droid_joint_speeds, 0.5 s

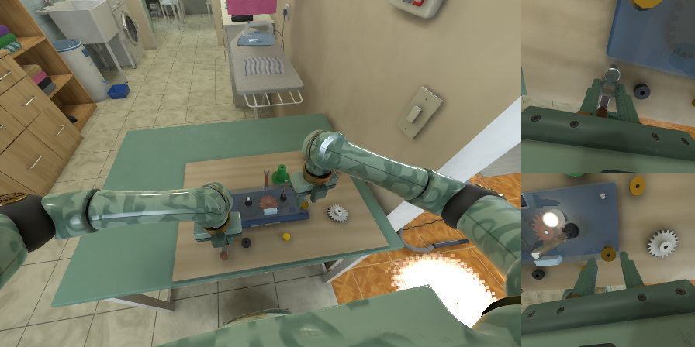R joints 48 42 -57 115 102 -125 98, 398 -199 108, 1 0 -100, 10 -99 0, 36. L joints 70 22 -100 109 91 -97 119, 343 55 49, 0 1 -100, -2 -100 -1, 25. Torso joints 370. Base. Head -10 51. Camera 129 -13 601, 62 -11 -78, -18 -98 0

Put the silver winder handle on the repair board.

[0.00, 0.00, 0.00, 0.00, 0.00, 0.00, 0.00, 0.67, -0.09, 0.00, -0.02, -0.06, -0.11, 0.06, -0.05, 1.00, -0.001, 0.000, 0.000, 0.000, 0.00, 0.00]
